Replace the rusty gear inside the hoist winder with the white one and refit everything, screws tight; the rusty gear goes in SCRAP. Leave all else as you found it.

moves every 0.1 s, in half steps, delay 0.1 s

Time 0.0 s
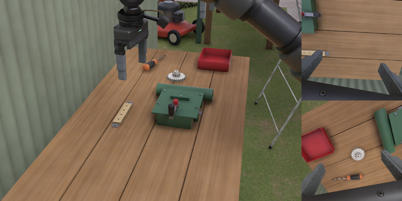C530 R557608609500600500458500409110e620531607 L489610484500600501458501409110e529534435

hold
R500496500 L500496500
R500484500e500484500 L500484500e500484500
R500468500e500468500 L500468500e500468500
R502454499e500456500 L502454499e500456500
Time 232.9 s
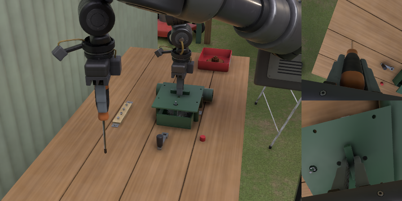C530 R527663548500600500525500597011e532566602 L474612437500600500503500600029e503528386

hold
R500500500
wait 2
R503500501
R503506501
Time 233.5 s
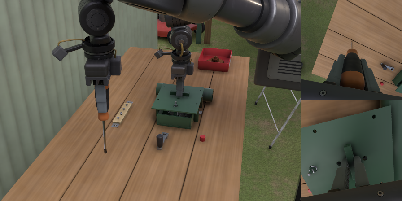C530 R527664548500600500525500597011e532568602 L474612437500600500503500600029e503528386

R500508500
R500508500
R502506499
R502506499
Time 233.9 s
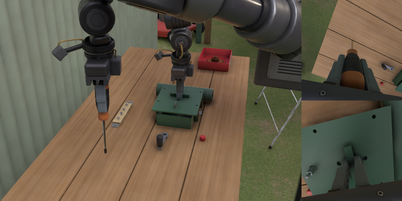C530 R527666548500600500525500597011e532569602 L474612437500600500503500600029e503528386

R500502500
hold
hold
R500502500
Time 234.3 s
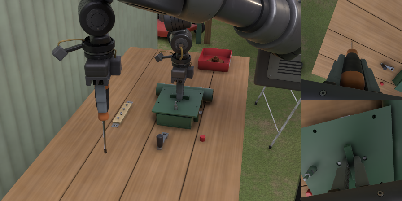C530 R527667548500600500525500597011e532570602 L474612437500600500503500600029e503528386

R499506498
hold
R500504500500500500510
R500502500500500500508
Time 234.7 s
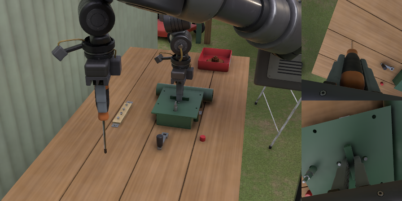C530 R527668548500600500525500597012e532571601 L474612437500600500503500600029e503528386

hold
hold
hold
hold
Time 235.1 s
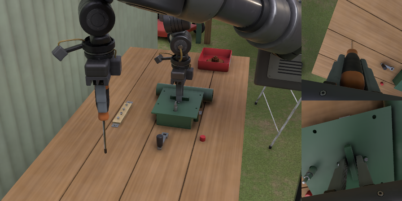C530 R527669548500600500525500597019e532571601 L474612437500600500503500600029e503528386

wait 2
R503484501
R498468501
R483460496
R465464489e492464486
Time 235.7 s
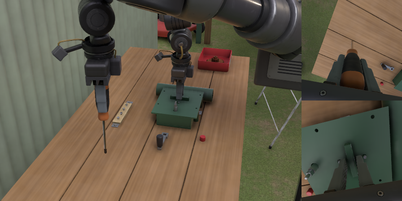C530 R527665548500600500525500597019e532569602 L474612437500600500503500600029e503528386

R434474480e485470472
R406486473e480482456
R392496470
R392500470
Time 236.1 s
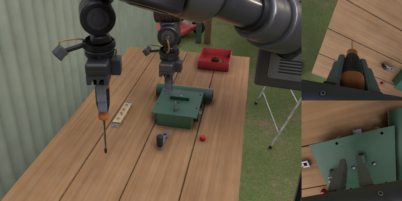C530 R514660544501600500525500597019e530563596 L474612437500600500503500600029e503528386

R392500470
R392502470
R392508470
R398520471
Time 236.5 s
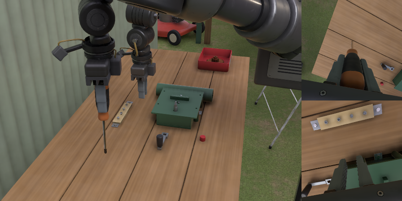C530 R491660538501600500525500597019e525564581 L474612437500600500503500600029e503527386

R417546476
R441570485
R470574493
R490562499
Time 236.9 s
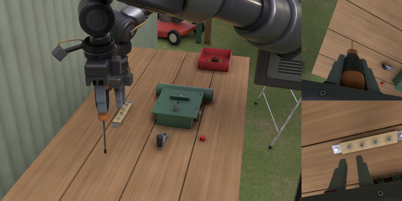C530 R473668533501600500525500597019e523573559 L474612437500600500503500600029e503527386

R501536502
R501514502
R501502502501502502500
hold
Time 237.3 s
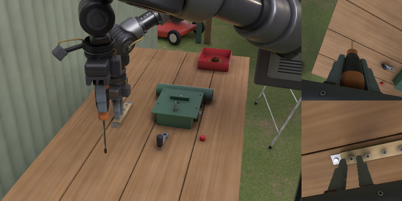C530 R472677532501600500525500597019e524580554 L474612437500600500503500600029e503527386

hold
R500506500
R500510500
R500512500
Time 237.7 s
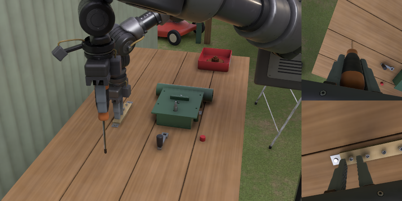C530 R472677533500600500526500597019e524581554 L474612437500600500503500600029e503528386

R500508500
R500504500
hold
hold
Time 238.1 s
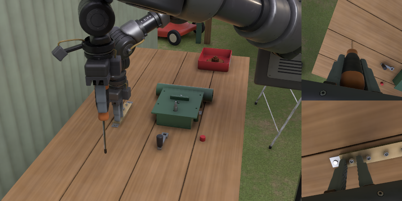C530 R472679532500600500526500597019e524582553 L474612437500600500503500600029e503528386

R500500500500500500480
hold
hold
hold
hold
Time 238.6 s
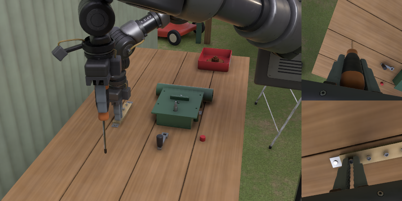C530 R472679532500600500526500597008e524583552 L474612437500600500503500600029e503528386

hold
R501486502500472500500
R501472502500444500500
R501458502500438500500e496460524
R503450501500440500500e497460525
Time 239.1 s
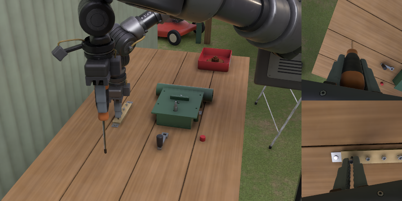C530 R472675533500600501500499600008e524579554 L474612437500600500503500600029e503527386

R506434501500432500500e495442529
R511424503499418498500
R533436508499410498500
R556460515500410500500
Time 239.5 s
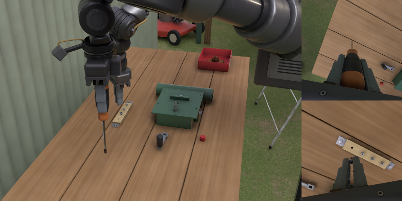C530 R474662533500600500449500586008e522567560 L474612437500600500503500600029e503528386

R575478519500410500500
R585488523499410498500
R587498524499410498500
R589504523499408498500
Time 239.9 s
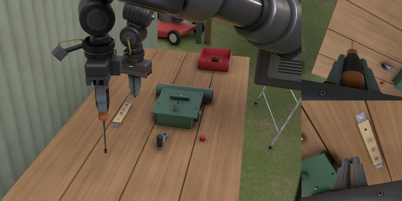C530 R490657537499600500406499535008e524553573 L474612437500600500503500600029e503528386

R583512520501410497500e511486540
R572518517502414499500e507500531
R547528511499430498500e502518518
R525528506499452498500e500530519
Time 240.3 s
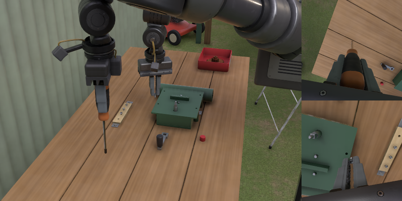C530 R504659541499600500402499479008e526549582 L474612437500600500503500600029e503528386

R508518502500474500500e499524510
Re499512503
R500500500
hold
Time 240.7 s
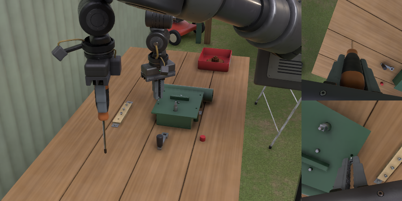C530 R507663541500600500410500456008e526553584 L474612437500600500503500600029e503528386

hold
R500508500
R500514500
R500518500
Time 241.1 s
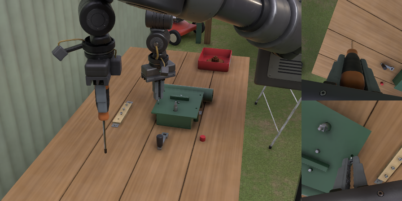C530 R508664541500600500410500457008e526554584 L474612437500600500503500600029e503528386

R500516500
hold
hold
hold
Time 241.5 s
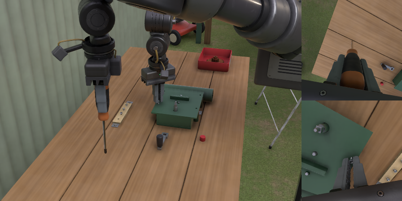C530 R507667541500600500410500457008e526556584 L474612437500600500503500600029e503528386

R501504502
R500508500
R500508500
R502508499500508500500
R503506501500546500500
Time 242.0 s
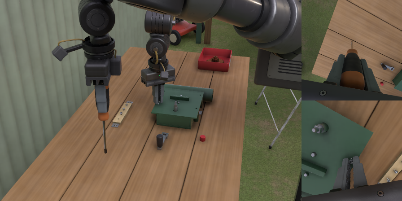C530 R507668541500600500410500457008e526557584 L474612437500600500503500600029e503528386

R503502501500588500500
R504502500500610500500
R504502500499616498500
R504502500499616498500
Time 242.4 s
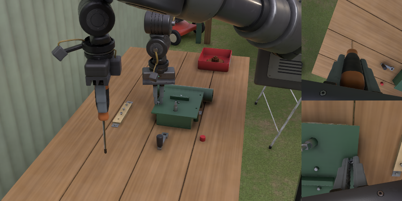C530 R508669541499600500400499508008e526562586 L474612437500600500503500600029e503528386

R504502500500616500500e503526512
R503502498500616500500
R503502498500616500500
R503502498500616500500
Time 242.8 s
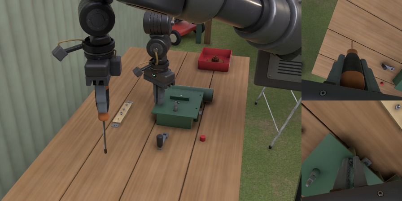C530 R508669541500600500431500573008e527567589 L474612437500600500503500600029e504528386

R503502498500616500500
R501502497499614498500e505522509
R501502497499616498500
R501502497500616500500e502512499
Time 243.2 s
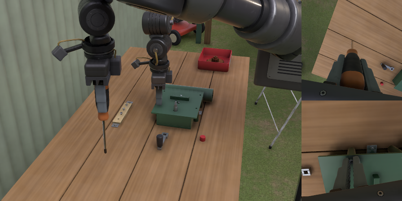C530 R508669541500600500518500598008e528573591 L474612437500600500503500600029e503528386

R501502497500616500500e501502502
R501502497500614500500e501502502
R499502498500614500500e500498500
R500502500500614500500
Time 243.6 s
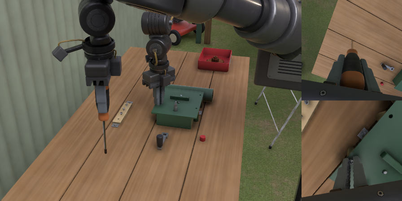C530 R508669540500600500585500552008e528574591 L474612437500600500503500600029e503528386

R500502500500614500500e500498500
R500502500499616498500
R500502500499614498500e502504503
R500502500500614500500e501496502
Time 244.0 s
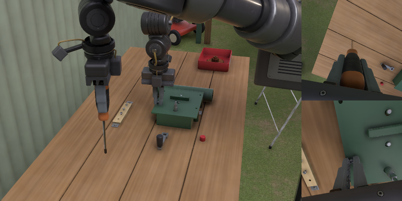C530 R507669540500600500596500471008e528575591 L474612437500600500503500600029e503528386

R501502502500606500500
R501502502500568500500
R500502500500526500500
hold
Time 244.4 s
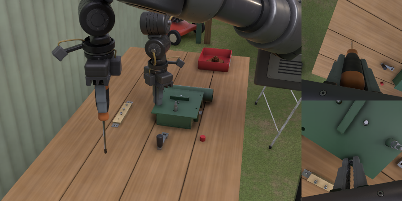C530 R507669541500600500555500416008e528575591 L474612437500600500503500600029e503528386

hold
R502502499500500500512
hold
R502502499499498498500
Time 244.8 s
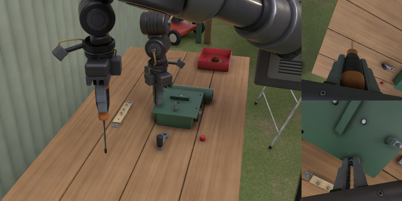C530 R507669541500600500552501415008e528576591 L474612437500600500503500600029e503528386

hold
R501498502500494500500
R501490502500470500500
R498474501500444500500e495468496
